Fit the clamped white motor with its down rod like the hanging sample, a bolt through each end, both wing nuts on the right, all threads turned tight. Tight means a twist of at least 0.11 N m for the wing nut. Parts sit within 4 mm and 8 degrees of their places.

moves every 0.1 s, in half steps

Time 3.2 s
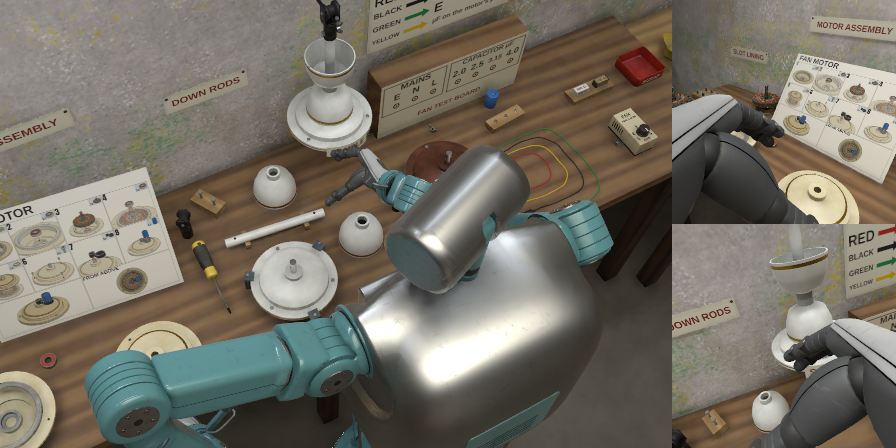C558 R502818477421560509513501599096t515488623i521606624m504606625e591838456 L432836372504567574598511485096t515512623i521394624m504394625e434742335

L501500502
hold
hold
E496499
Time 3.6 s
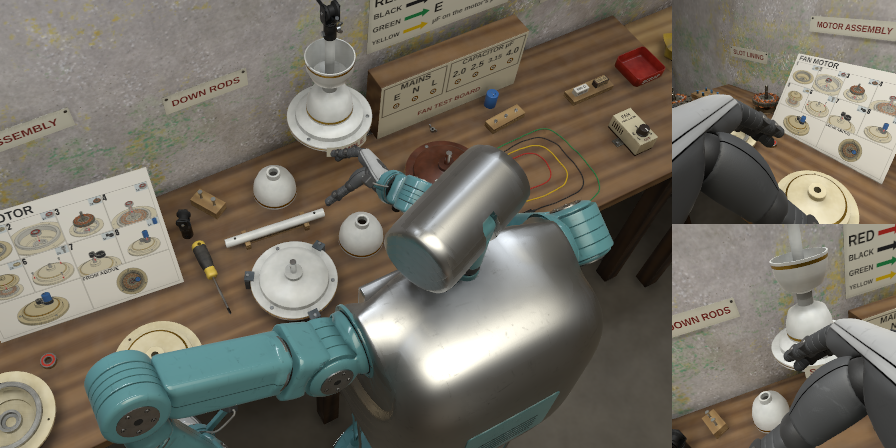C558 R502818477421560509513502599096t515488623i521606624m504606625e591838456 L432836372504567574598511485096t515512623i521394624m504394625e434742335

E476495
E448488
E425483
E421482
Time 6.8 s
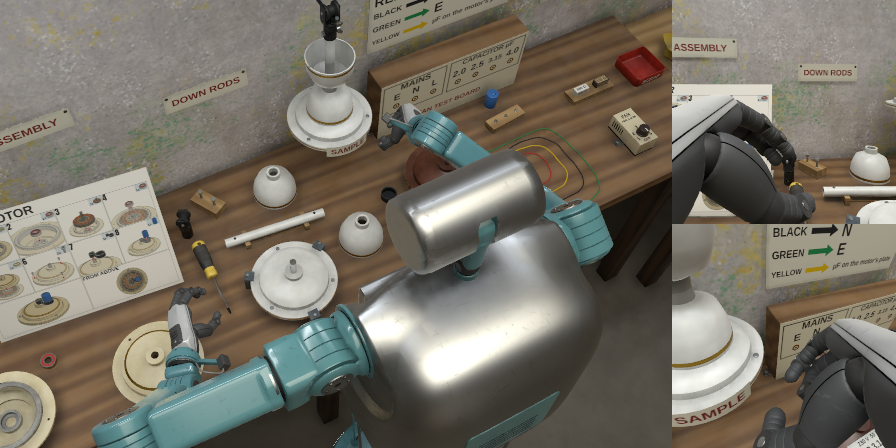C558 R532832519447584512535509593017t517524607i517569608m506543574e607830468 L439853424540560569558543430041t516480624i521425625m504423625e429778330

R555522589486510475500 L515522609501528528500t500499500m500501500
R556520588486510475500t500499500e503460538 L515524609498524530500t500486498i500509498m500503499
R559518587486510475500t500503500e503456538 L518524609495520531500t499500500i500500499m500501500
R560516585488510476500t501504500 L521526608493518530500i500498500
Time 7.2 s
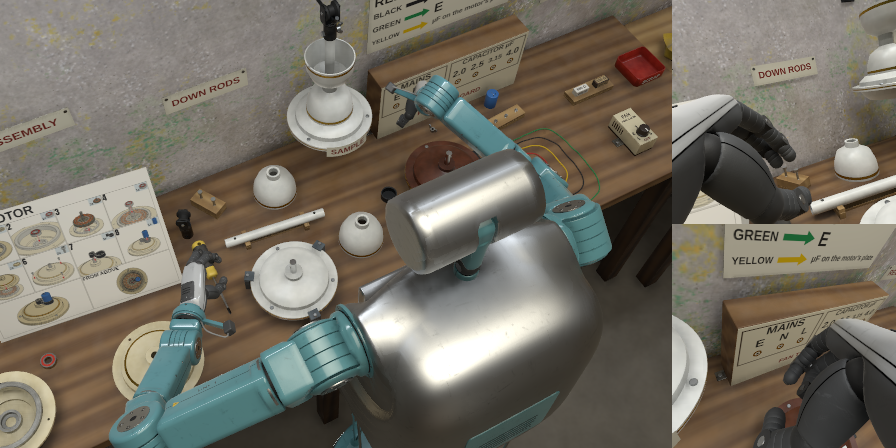C558 R545837537464593506543511589015t517525607i517567608m506543574e607822475 L442858447537570562535551421033t515475624i521429624m504425625e430798337

R563512582489508474500t500501499i500498499 L521528608489514530500
R566510582491508473500t500503498i501495498m500500498 L521530608484510530500
R569506579494508472500t500500499i500499500m500501500 L522534606481506528500
R571504575496508473500t500503499i500498499m500500499 L525540603477502526500
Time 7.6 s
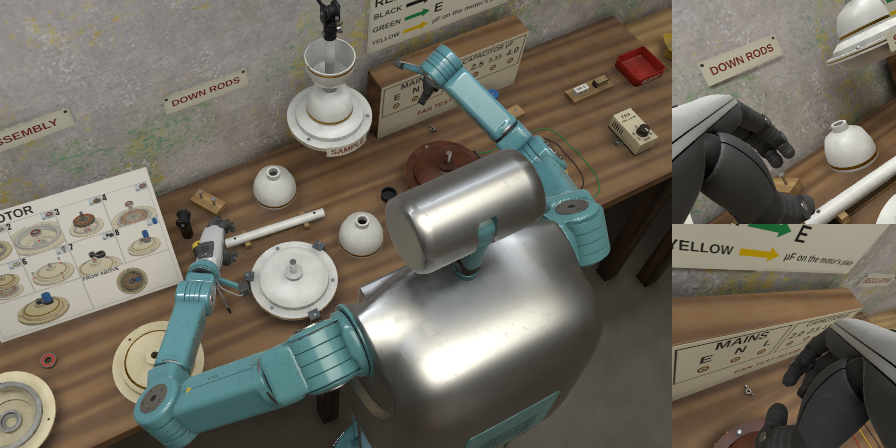C558 R560839554483599501550508586012t517527605i518565607m506544573e606813482 L447865469525583550518547414039t514480624i521426625m504425625e434814353

R571504568498508474500t500500501i499502501m500500501 L530544599470496523500
R565502561499508475500m500500501 L537548594465488520500
R549502545498506481500i500502501 L546552585461482518500
R532500530499504488500i500501500 L556554574458478516500
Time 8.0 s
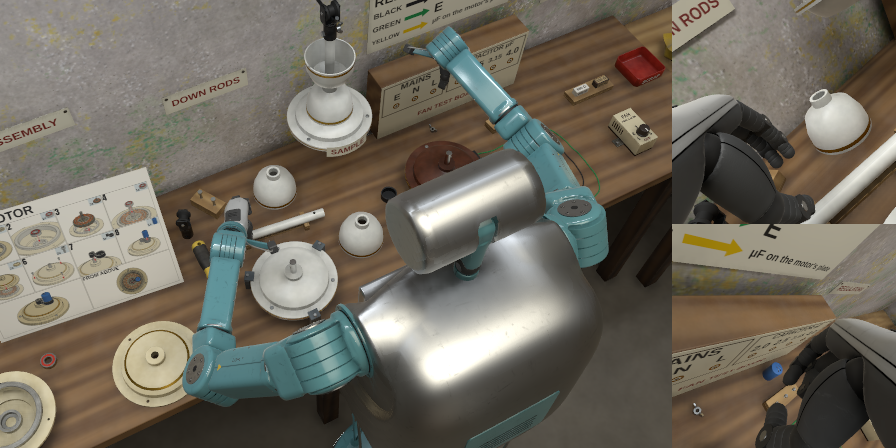C558 R572839565498600499555502583012t517527606i517566608m506544574e603805486 L455876488510595528520526406040t514480624i521426625m504425625e449830376

R516500513501502494500 L563546557455474513500
L564538542459474510500
L552526525469478508500
R500500500 L536514512479484505500
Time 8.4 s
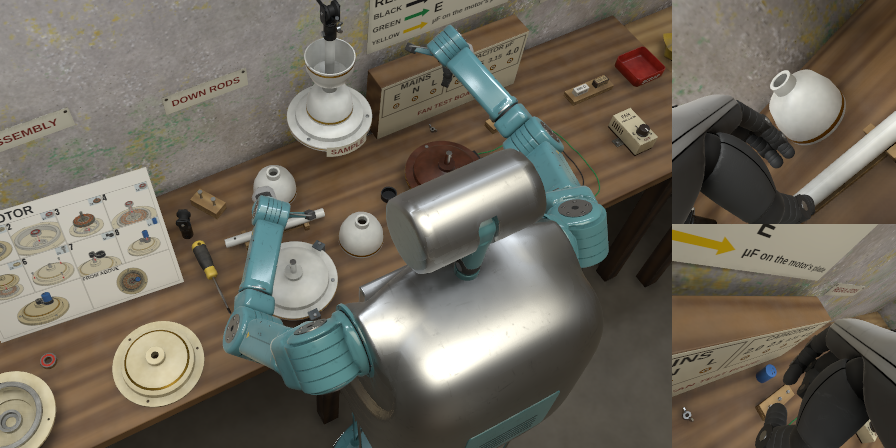C558 R574839566500600500556500583012t517527606i517566608m506544574e602804487 L466883495501600503535502406040t515480624i521426625m504425625e464833396

L518506505489492503500
hold
hold
hold
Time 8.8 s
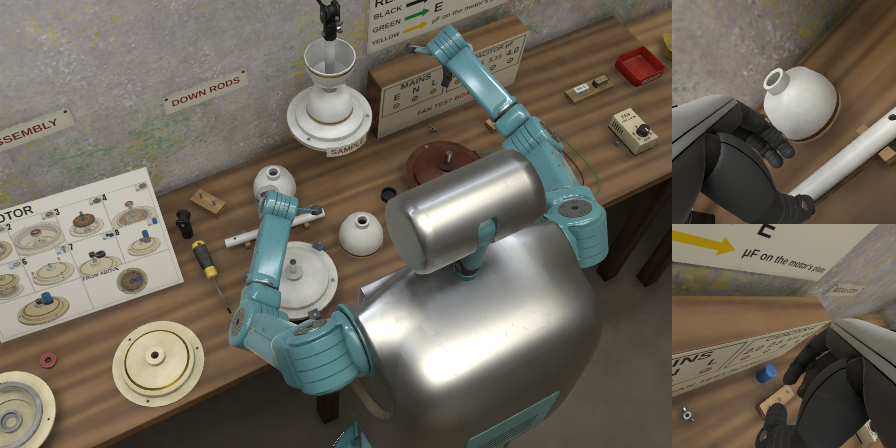C558 R574839566500600500556500583012t517527606i517567608m506544574e602804487 L467884495500600500537500407040t515480624i521426625m504425625e467832400

L500510500
L502522501
L502536501
L501542503
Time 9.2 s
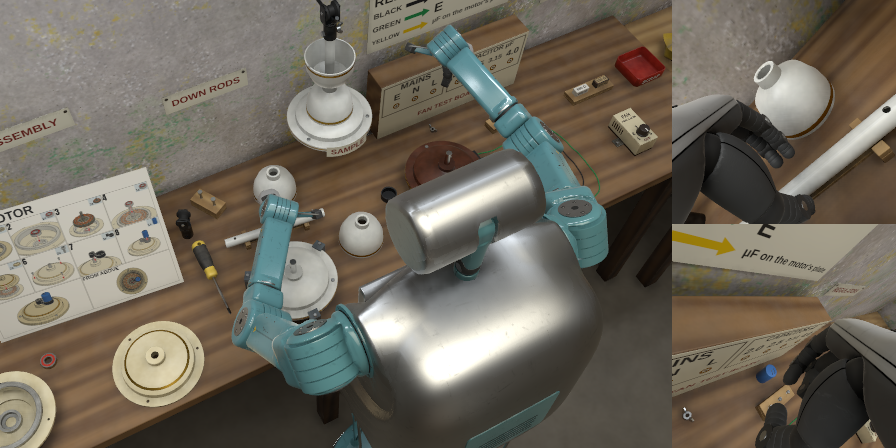C558 R574839566500600500556500583012t517527606i517567608m506544574e602804487 L468889495500600500537500407040t515480624i521426625m504425625e468833400

L499538502
L502526501
L500514500
L500504500
